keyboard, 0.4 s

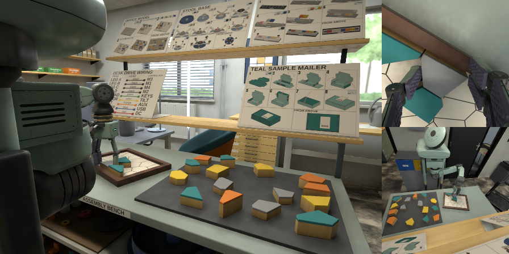R -303 267 748, 0 100 0, -97 0 24, 65. Base. Camera 310, 0 18 98, 100 -1 0

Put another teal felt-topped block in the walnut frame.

> r12 z11
